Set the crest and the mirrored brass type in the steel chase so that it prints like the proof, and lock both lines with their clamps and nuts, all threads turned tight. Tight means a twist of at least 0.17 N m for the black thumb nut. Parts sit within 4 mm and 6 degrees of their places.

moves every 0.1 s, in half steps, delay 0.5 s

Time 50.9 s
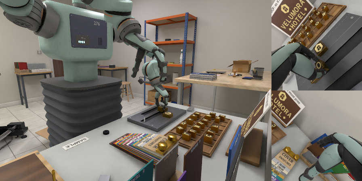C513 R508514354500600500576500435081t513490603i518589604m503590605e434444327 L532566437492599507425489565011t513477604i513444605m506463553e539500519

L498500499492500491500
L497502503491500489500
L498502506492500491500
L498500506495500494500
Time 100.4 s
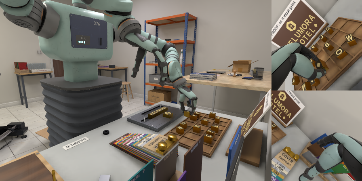C513 R509514354500600500576500435081t513490603i518589604m503590605e434444327 L553559411499600501427499569010t513477604i513444605m505464556e550492497

L407508548505498504500e481538509
L410510545505496504500
L421516538505496506500
L448526526
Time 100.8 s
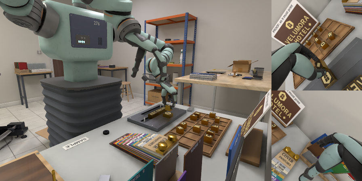C513 R508514354500600500576500435081t513490603i518589604m503590605e434443327 L536557420497600504426495567010t513477604i513444605m505463554e549493501

L475532513
L490522505502500501500
hold
hold
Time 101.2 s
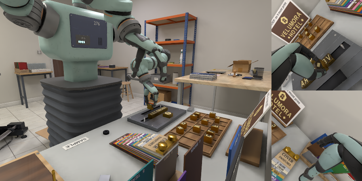C513 R508514354500600500576500435081t513490603i518589604m503590605e434444327 L516560430494600507425491565010t513477604i513444605m505463553e544502503

hold
L497500501
L496506501499500497500
L496506501
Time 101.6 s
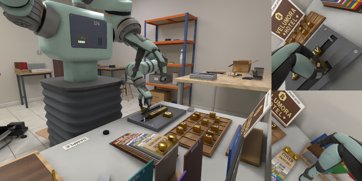C513 R508514354500600500576500435081t513490603i518589604m503590605e434444327 L511565433492599508425489565010t513476604i513444605m505463553e540508504

L498504499
L501502498499500497500
L501500498495500496500
L498502499492500491500e497504501
L495502503491500489500
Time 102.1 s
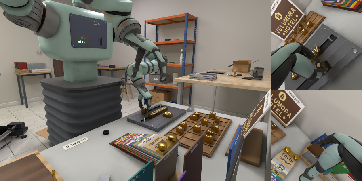C513 R508514354500600500576500435081t513490603i518589604m503590605e434444327 L511567433493599508425490565010t513476604i513444605m505463553e539509504

L493502502492500491500
L492500500494500494500
L492498498
L494498498
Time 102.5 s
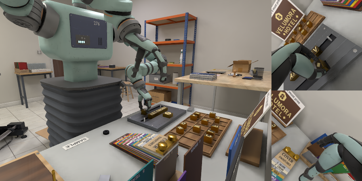C513 R508514354500600500576500435081t513490603i518589604m503590605e434444327 L511568432496600505424493565011t513477604i513444605m505463553e539509505

L496498499
hold
hold
Lt501490498i501509498
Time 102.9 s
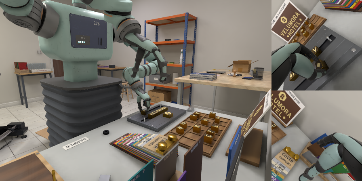C513 R508514354500600500576500435081t513490603i518589604m503590605e434444327 L510569432502600500424501565011t513477604i513444605m505463553e537512505

Lt500497499i500503499
Lt500501500i500499500
Lt500501500i500499500
Lt500502500i500498500
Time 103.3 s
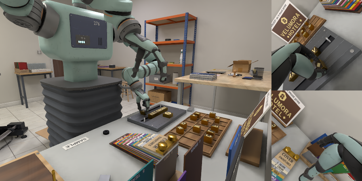C513 R508514354500600500576500435081t513490603i518589604m503590605e434444327 L510569432502600500424501565011t513477604i513444605m505463553e537512505

Lt500502500
hold
Lt500502500m500500502
L498494499i500499500m500500505
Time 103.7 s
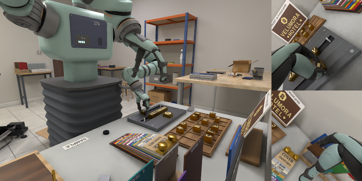C513 R508514354500600500576500435081t513490603i518589604m503590605e434444327 L510569432502600500424501565013t513478604i513442605m505463553e537512505

L500472500
L509452497t500501500i500499500m500500505
L540456485m500500502e530462493
L570468472m500500502e542442488
L585478464m500500502e539440489
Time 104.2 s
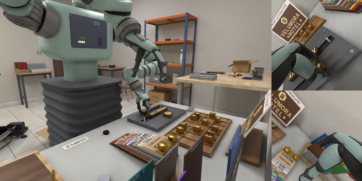C513 R508514354500600500576500435081t513490603i518589604m503590605e434444327 L510569432502600500424501565016t512481604i513441605m505463554e537512505

L589486463e533446489
L591490464m500500502
L591492464499500502500
L591494464
